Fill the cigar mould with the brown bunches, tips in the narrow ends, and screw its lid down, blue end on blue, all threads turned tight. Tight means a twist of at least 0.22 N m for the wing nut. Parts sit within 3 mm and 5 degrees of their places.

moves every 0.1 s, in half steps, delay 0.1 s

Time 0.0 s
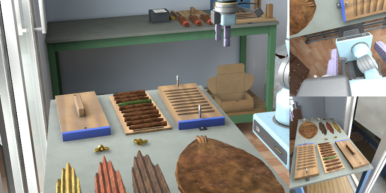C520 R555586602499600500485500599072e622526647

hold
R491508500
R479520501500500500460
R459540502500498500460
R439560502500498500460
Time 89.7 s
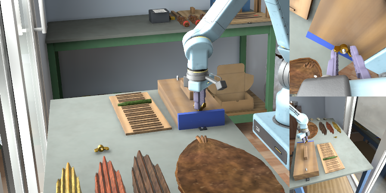C520 R534638610499600500555501584025e593534629

R498482496500492500500
R496468495500496500500
R470462483502488504500
R442468470503478507481
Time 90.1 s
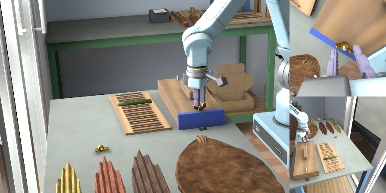C520 R533634609498600500549501587031e594533630

R421482460503470507500
R412492455502468510500
R407496453503466512500
R411498452503466512500
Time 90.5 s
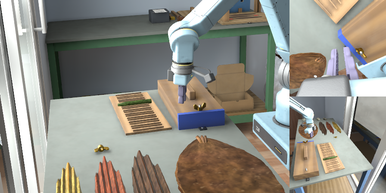C520 R515630600492600502528500596012e584539624

R409500453501466511500
R408504455499466512500
R408508455499466512500
R409516453500468513500
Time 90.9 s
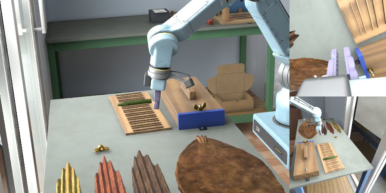C520 R496630591483599500503500600012e571548619

R409522453499470512500
R412528455497472512500
R410534456497472512500
R413536457496472511500
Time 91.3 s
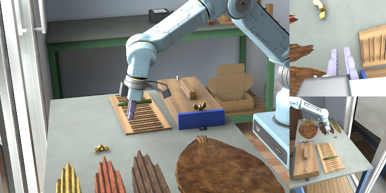C520 R476635581476597496481500598012e557562615

R413538457496474511500
R421534460496476511500
R438528468495482509500
R458518482496488506500
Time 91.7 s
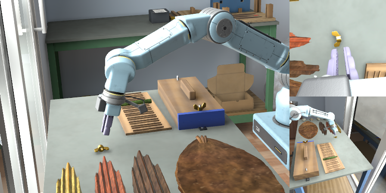C520 R459642572471595489462499593012e545580612

R480508492
R494504496
R499500498
hold
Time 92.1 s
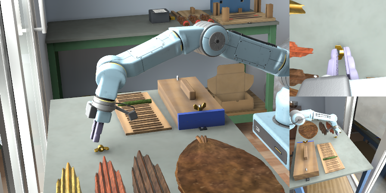C520 R455644570469594487459499591012e544583612

R499502498
R492508493500498500500
R483516488
R480528485
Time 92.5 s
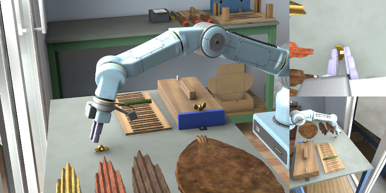C520 R454645569469594487458499591012e542587611

R481532487
R488530493501500502500
R496524497
R505514502
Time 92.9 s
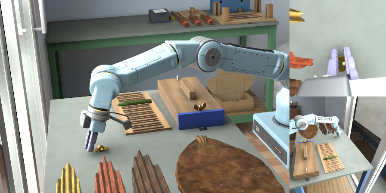C520 R451651567469594487458499591012e540595609

R512504507
R526498512
R534498515
R539500517
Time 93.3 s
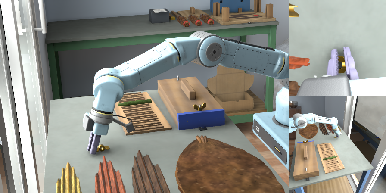C520 R454652569469594487458499591012e543586611

R539500517
R541500516
R540500519
R540498519
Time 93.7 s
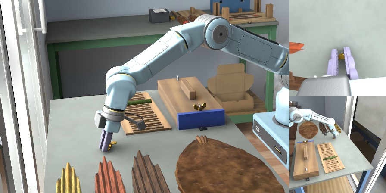C520 R463652572469594487458499591012e548574614

R536498516
R528500511
R515500508
R502496504
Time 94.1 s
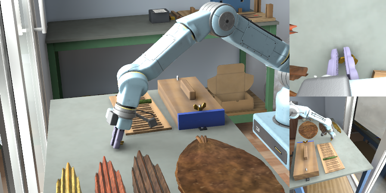C520 R470652576469594487458499591012e551568615

R495492498
R494488496
R496482497501500497540
R504470503505500491540
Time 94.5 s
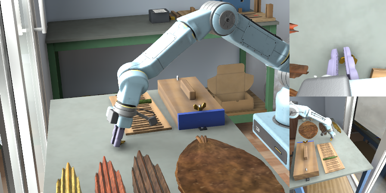C520 R469650575469594487458499591012e551568615

R512464506508500485540
R514464507510500480533
R514472507510500475500
R512484506508500480500
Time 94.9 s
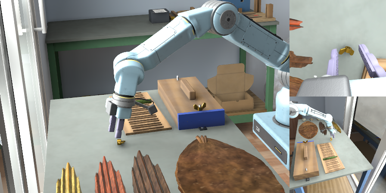C520 R471643577481598493458499591055e551570614

R511490504505500487500
R505494502503500492500
hold
hold
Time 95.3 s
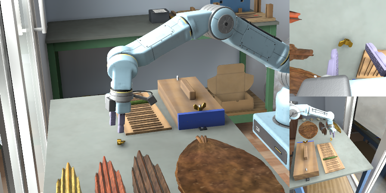C520 R473641577490599496458499591055e550572614

hold
R499504498500512500500
R501508497500526500500
R503516496501546502500
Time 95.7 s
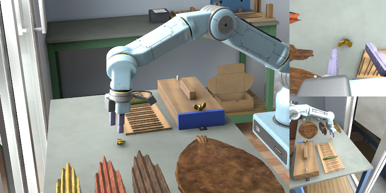C520 R473641577490599497464499593055e550572613

R501520497501562502500
R501518497500556500500
R500512500500538500500
R501504502500518500500
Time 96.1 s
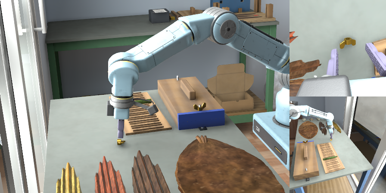C520 R473645577488599501502499600055e551573608

hold
hold
hold
R500514500500498500500
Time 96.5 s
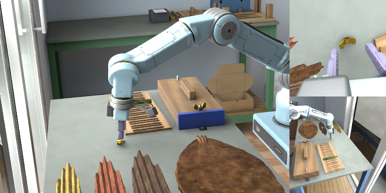C520 R473645577488599501507499600055e551574608

R500530500
R500536500
R500532500
R501522502
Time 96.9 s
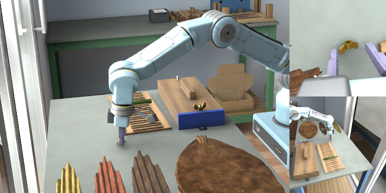C520 R473652577488599501506499600055e550576608

R501512502500498500500
hold
hold
R498502501500500500477
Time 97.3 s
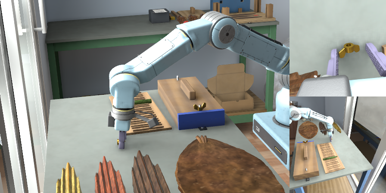C520 R474653577488599501505499600055e550576608

hold
hold
hold
hold
